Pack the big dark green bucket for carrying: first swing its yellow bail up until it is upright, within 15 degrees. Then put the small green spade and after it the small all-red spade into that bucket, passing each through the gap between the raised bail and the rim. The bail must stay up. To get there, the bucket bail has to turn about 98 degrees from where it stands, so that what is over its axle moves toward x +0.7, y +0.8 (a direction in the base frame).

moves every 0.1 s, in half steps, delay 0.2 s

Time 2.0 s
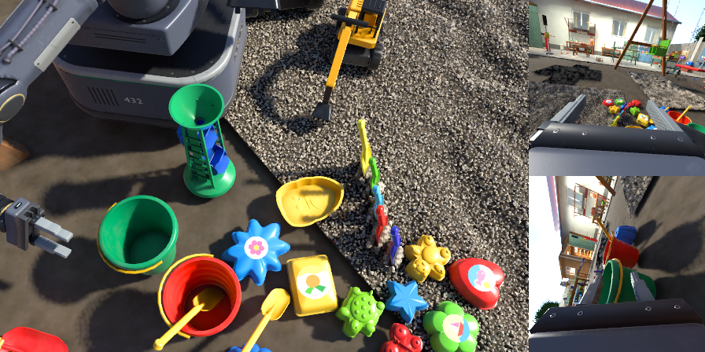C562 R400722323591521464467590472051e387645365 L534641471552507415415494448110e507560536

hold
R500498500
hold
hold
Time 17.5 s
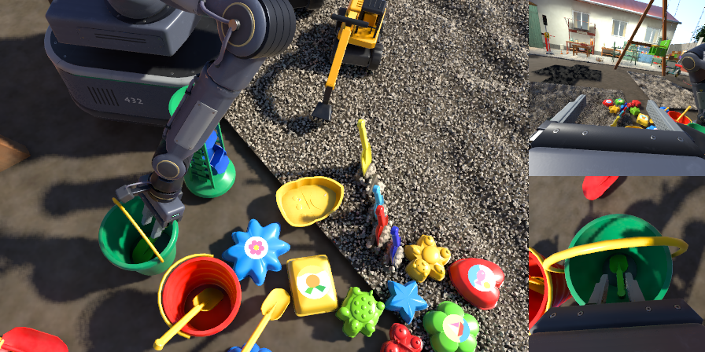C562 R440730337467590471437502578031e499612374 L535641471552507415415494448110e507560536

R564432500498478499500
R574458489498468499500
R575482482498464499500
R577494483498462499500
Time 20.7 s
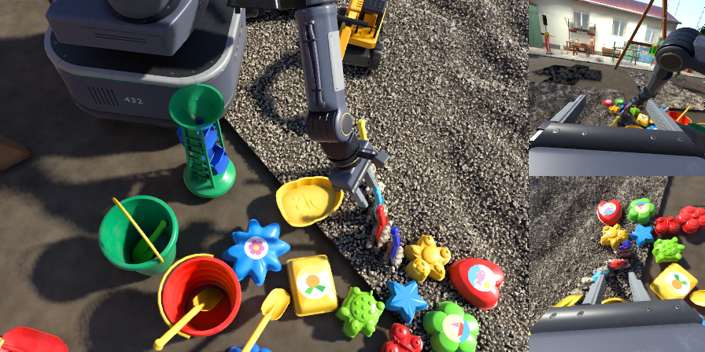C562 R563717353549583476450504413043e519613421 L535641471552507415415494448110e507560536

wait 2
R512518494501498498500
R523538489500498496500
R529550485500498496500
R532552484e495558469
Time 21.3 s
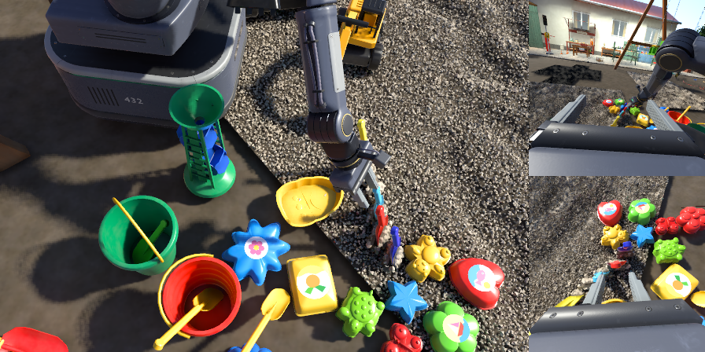C562 R564719353550583476451505413043e519615420 L534641471552507415415494448110e507560536

R529548485501498498500e493558472
R522534491
R512516494
hold
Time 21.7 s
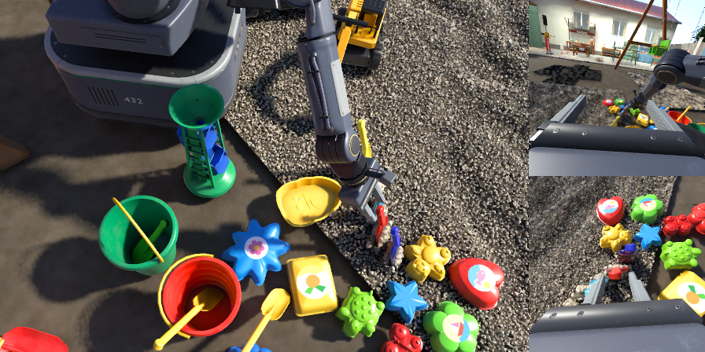C562 R571730349552582477452506412043e518627414 L535641471552507415415494448110e507560536

hold
R500498500500500500460
R500498500500500500460
R500498500498500499460
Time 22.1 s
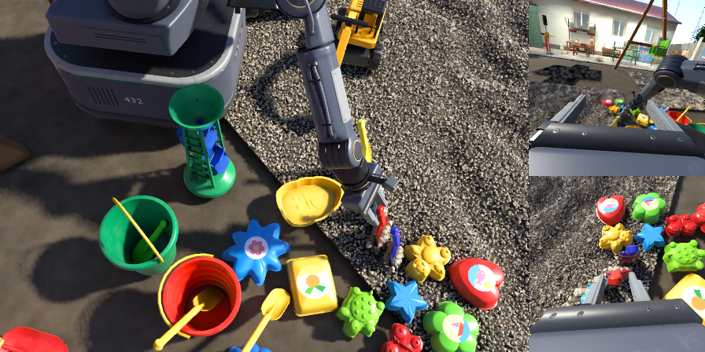C562 R572733349552582477452506412043e517629412 L535641471552507415415494448110e507560536

hold
R497498501500500500469
hold
hold
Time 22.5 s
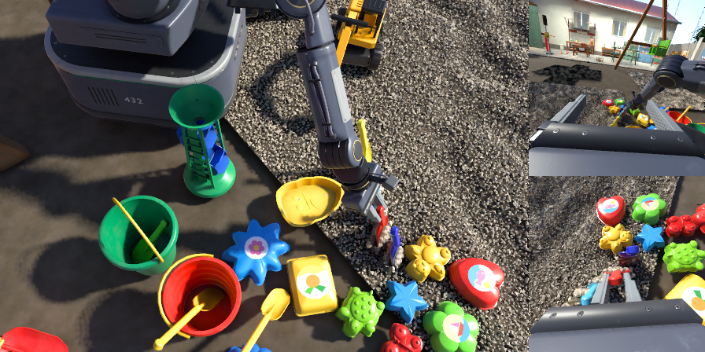C562 R572733349553582477452506412020e517629412 L535641471552507415415494448110e507560536

hold
hold
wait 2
R494482504
R487464505
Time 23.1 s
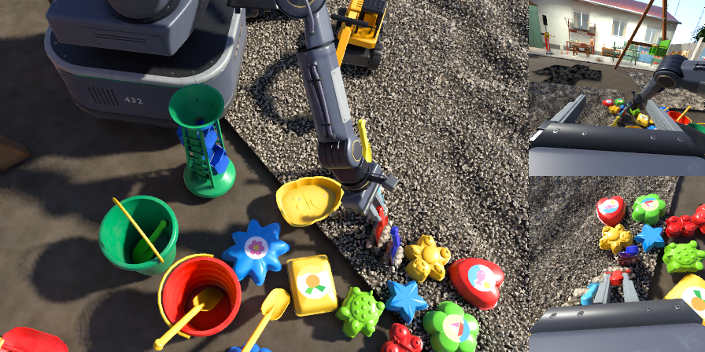C562 R572733349553582477453506412019e517629412 L535641471552507415415494448110e507560536

R480442506
R474424508e509438524
R471424506500504500500e503434530
R461414497500510500500e500426524
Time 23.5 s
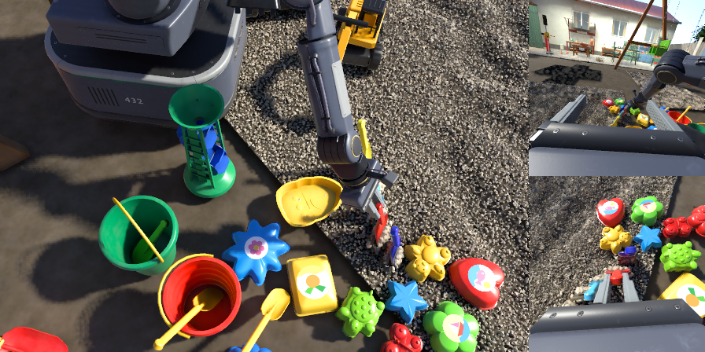C562 R570726349552582477452506412019e518623414 L535641471552507415415494448110e507560536

R451424486500522500500e495430520
R445440472499532502500e492440512
R441450465499538502500e492452507
R439452465499538502500
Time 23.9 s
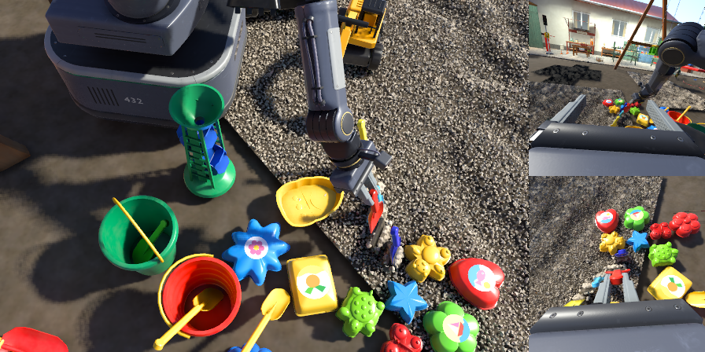C562 R562710349550582473445506417019e518608420 L535641471552507415415494448110e507560536

R439454469499538502500
R434452471499538502500
R432452475499538502500
R432452476499538502500
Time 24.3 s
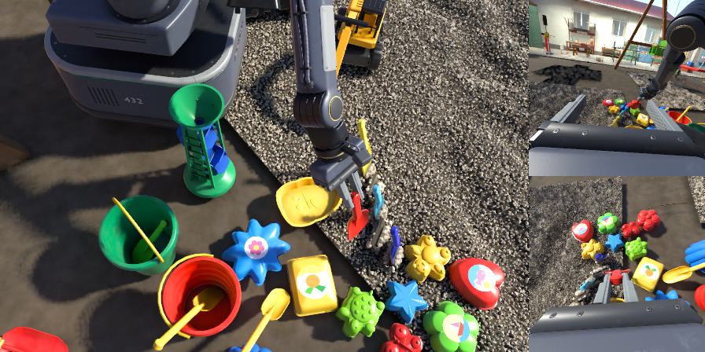C562 R548700341540582459423505436019e516597420 L535641471552507415415494448110e507560536

R430454480497538501500e472440484
R424454482499538502500e459430469
R425460486500538500500e431412427
R426462487498536499500e409410403
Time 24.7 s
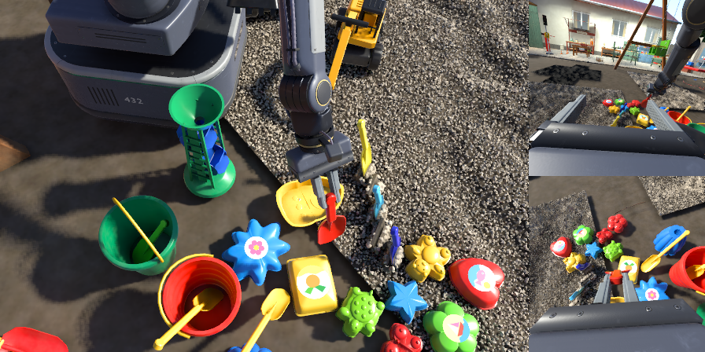C562 R533689336526582449408504460019e510583418 L534641471552507415415494448110e507560536

R424464493499536502500e419432428
R422470496499536502500e447458466
R416480500499538502500e465472485
R416484500499538502500e475480492
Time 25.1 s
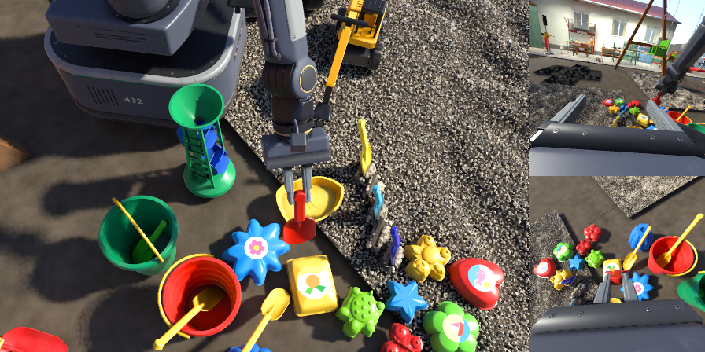C562 R517681333510582443401504487019e494566403 L534641471552507415415494448110e507560536

R414490503499538502500
R414494508500538500500
R412500513500538500500
R413508516499538502500
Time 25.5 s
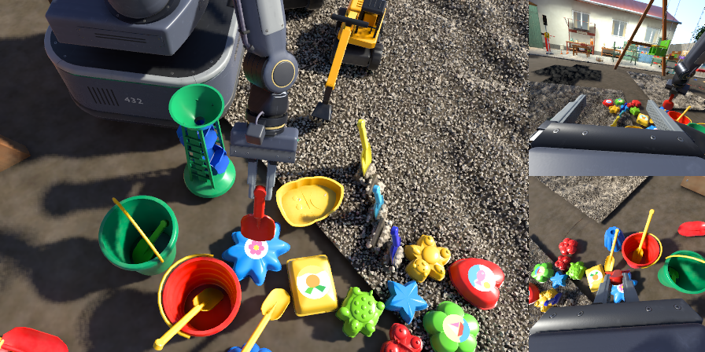C562 R499677333493582443401503516019e488561401 L535641471552507415415494448110e507560536

R414514519499538502500
R415518521502538501500
R415522526502536501500
R414526528499538502500
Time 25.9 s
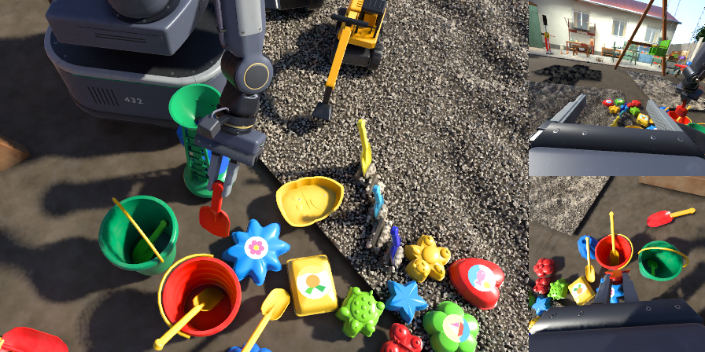C562 R480679337476581447410502544019e487561400 L535641471552507415415494448110e507560536

R417526531499538502500
R424524530500534500500
R441520525500526500500
R457514521500520500500
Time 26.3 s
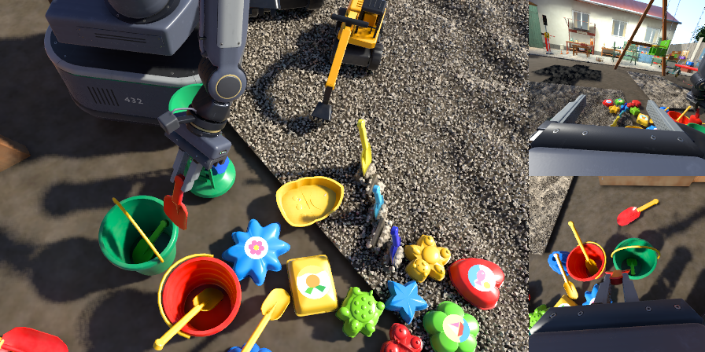C562 R461685343461581456427502568019e491565398 L535641471552507415415494448110e507560536

R479506512500512500500
hold
hold
R500500500
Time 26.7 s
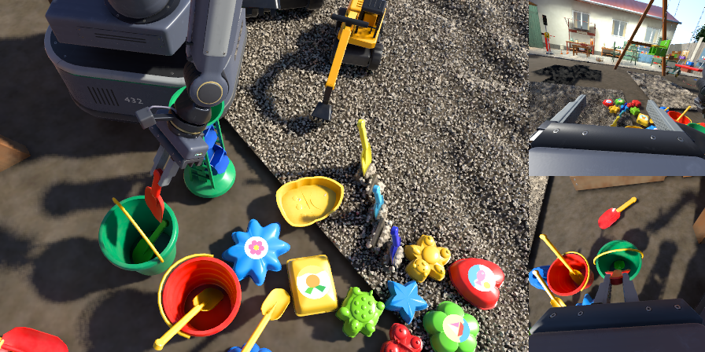C562 R451688347455581463438502578019e492568396 L535641471552507415415494448110e507560536

hold
R498500499
R492514494
R483532490
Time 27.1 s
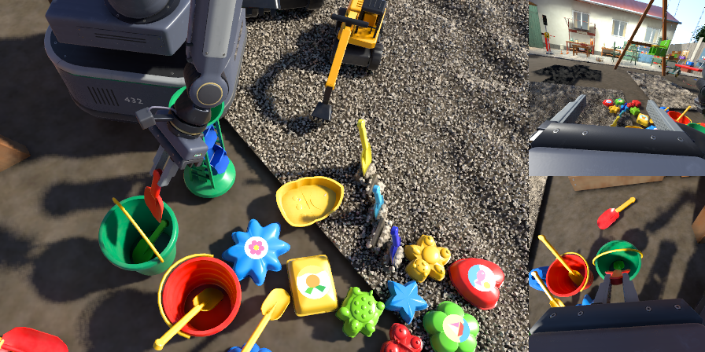C562 R451688347455581463438502579019e492569395 L535641471552507415415494448110e507560536

R475550484e555582495
R468564478e564610495
R466572475e554620488
R466570475e536614484
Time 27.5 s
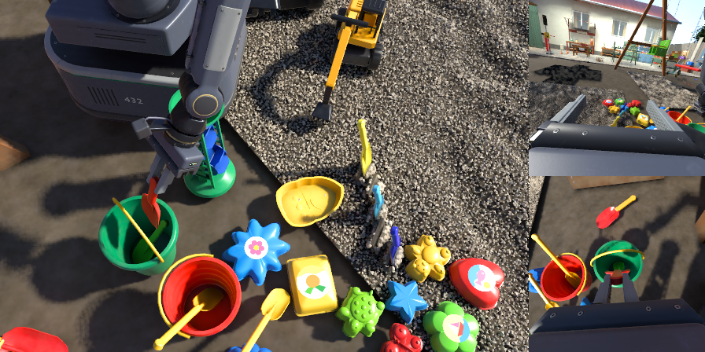C562 R448695345455581463438502579019e500579394 L535641471552507415415494448110e507560536

R466570475e521610479
R466568477
R470558479
R475548484
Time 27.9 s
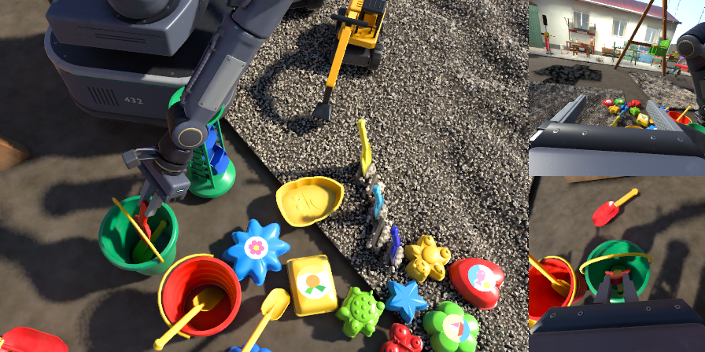C562 R440711339455581463438501579019e508604390 L535641471552507415415494448110e507560536

R482538487
R487530490500498500517
R492516494
hold
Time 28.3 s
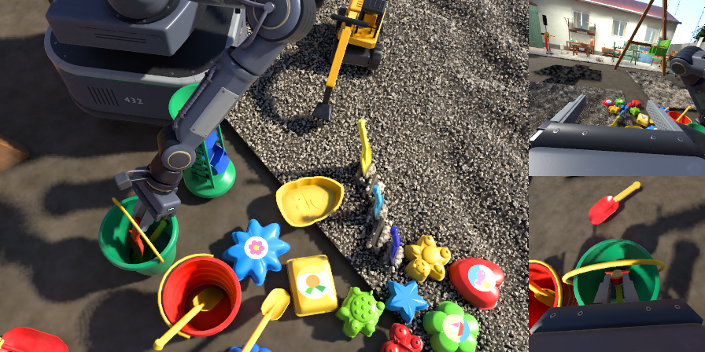C562 R435723335455581463438502579019e508620387 L534641471552507415415494448110e507560536

hold
hold
hold
R500500500
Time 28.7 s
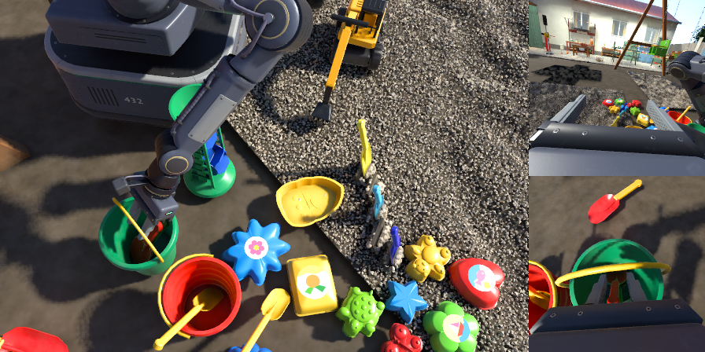C562 R434725334455581463437501578036e508623386 L535641471552507415415494448110e507560536

hold
hold
hold
R508480506
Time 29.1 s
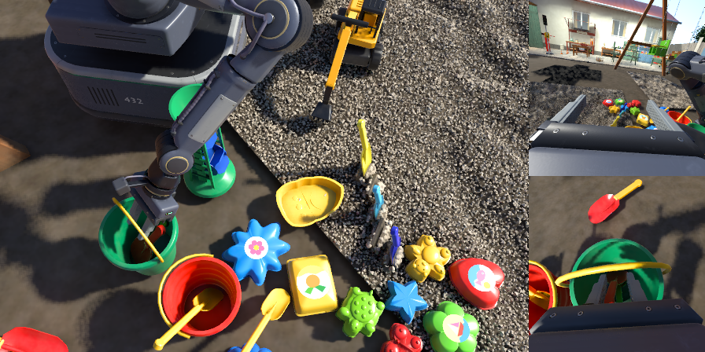C562 R434725334455581463437501578036e508623386 L535641471552507415415494448110e507560536

R518460513
R525442521
R533432524
R537428524
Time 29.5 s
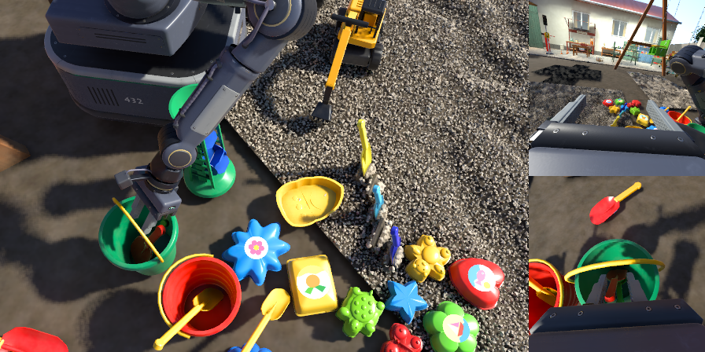C562 R436720336455581463437502578036e508618387 L535641471552507415415494448110e507560536

R542428524500502500540
R551430524500502500540
R559434521500500500540
R562440518500500500540
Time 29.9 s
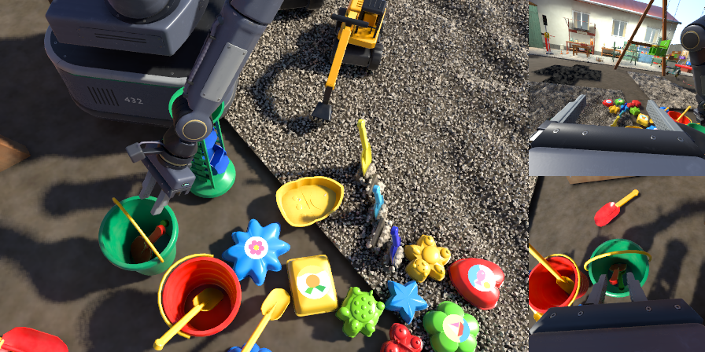C562 R446704342455581463438502578036e507595392 L535641471552507415415494448110e507560536

R562444518500500500540
R551456513500500500539
R533470509
R516486503
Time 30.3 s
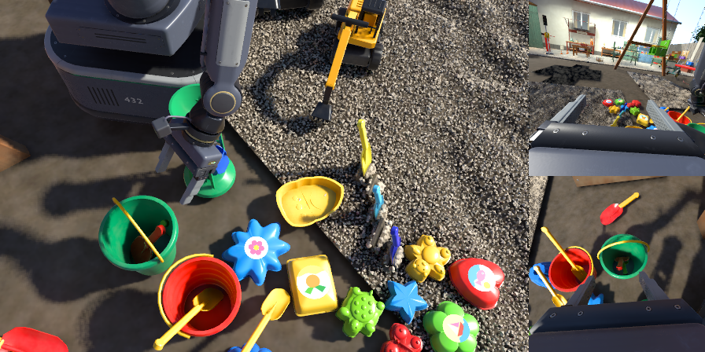C562 R459691346456581463438502578087e496573396 L535641471552507415415494448110e507560536

R506496501
hold
hold
hold
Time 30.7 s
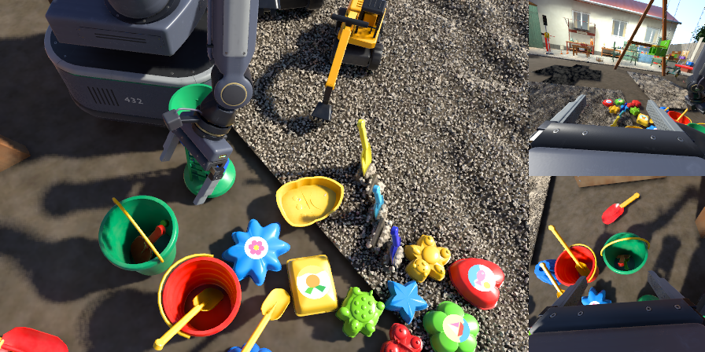C562 R462689346455581463438502578110e493568397 L535641471552507415415494448110e507560536

hold
hold
hold
hold
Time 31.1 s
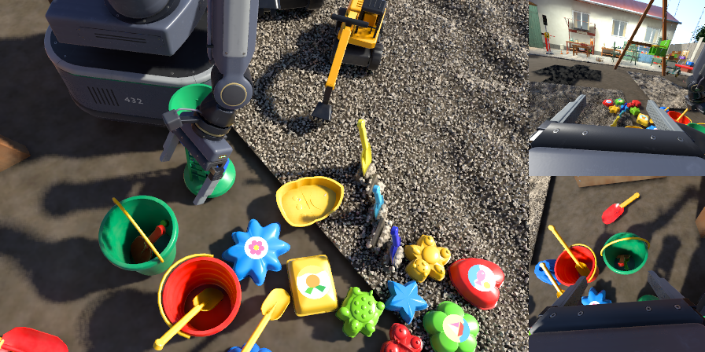C562 R462689346455581463438502578110e493568397 L535641471552507415415494448110e507560536

hold
hold
hold
hold
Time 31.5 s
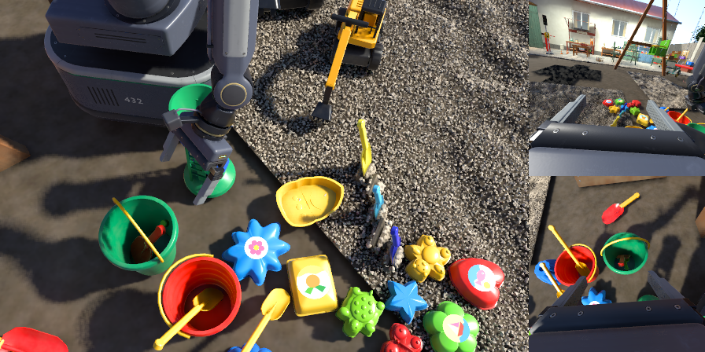C562 R462689346455581463438502578110e493568397 L535641471552507415415494448110e507560536

done
